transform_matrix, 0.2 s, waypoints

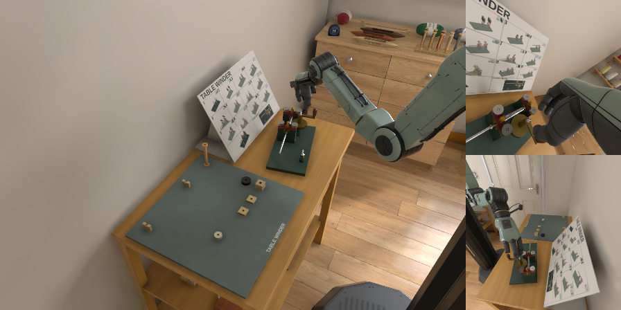R 489 -449 188, -7 -10 -99, 49 -87 5, 33, tips 20 30 148, 30 82 150, 8 83 150, -14 49 79. Base. Camera 332 761 976, 26 -70 -66, -94 -34 -2
matrix: 0.871 0.486 -0.066 0.489 0.479 -0.872 -0.098 -0.449 -0.105 0.053 -0.993 0.188; gripper: 0.033; thumb: 0.020 0.030 0.148; index: 0.030 0.082 0.150; middle: 0.008 0.083 0.150; ring: -0.014 0.049 0.079
base: 0.000 0.000 0.000

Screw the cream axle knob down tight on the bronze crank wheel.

matrix: 0.787 0.616 -0.037 0.482 0.611 -0.786 -0.095 -0.448 -0.088 0.053 -0.995 0.189; gripper: 0.034; index: 0.030 0.083 0.150
